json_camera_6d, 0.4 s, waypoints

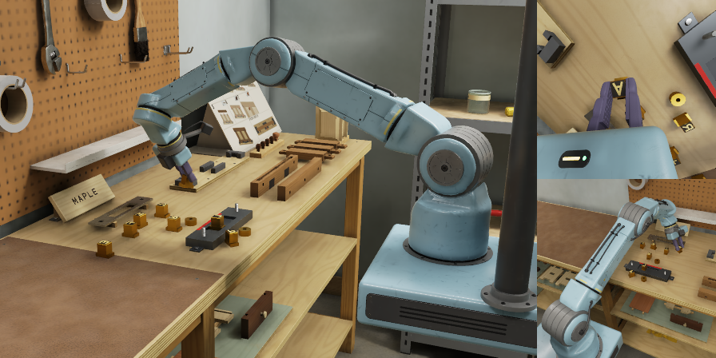R -190 -7 1674, 35 74 57, 65 25 -72, 19. Base. Camera 551, 1 -96 -28
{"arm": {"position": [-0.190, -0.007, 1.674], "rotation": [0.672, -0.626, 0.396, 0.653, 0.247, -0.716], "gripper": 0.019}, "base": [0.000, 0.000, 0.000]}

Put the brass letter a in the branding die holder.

{"arm": {"position": [-0.140, 0.015, 1.599], "rotation": [0.834, -0.548, -0.060, 0.081, 0.230, -0.970], "gripper": 0.009}, "base": [0.000, 0.000, 0.000]}
